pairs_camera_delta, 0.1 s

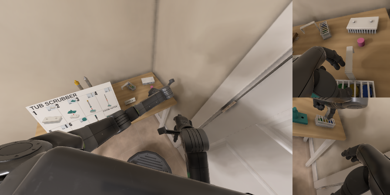R 160 172 532, 0 61 79, 21 -78 59, 96, tips 15 -12 123, 21 106 124, 4 106 125, -13 107 122, -28 104 102. L 79 -11 784, 20 40 89, 79 47 -38, 49, tips 15 -15 124, 24 -79 125, 6 -79 125, -10 -40 66, -22 -39 60. Base. Head 12 52. Camera 1436, 0 -61 -79

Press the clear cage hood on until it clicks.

R: position x=+0 y=+0 z=+0 | L: position x=+0 y=-3 z=+4 rotation rx=-2.0 ry=-5.0 rz=-1.8 grip=+1 thumb thumb_x=+0 thumb_y=+0 thumb_z=+0 index index_x=+0 index_y=+0 index_z=+0 middle middle_x=+0 middle_y=+0 middle_z=+0 ring ring_x=+0 ring_y=+0 ring_z=+0 little little_x=+0 little_y=+0 little_z=+0 | base forward=+0 left=+0 turn_left=+0.0
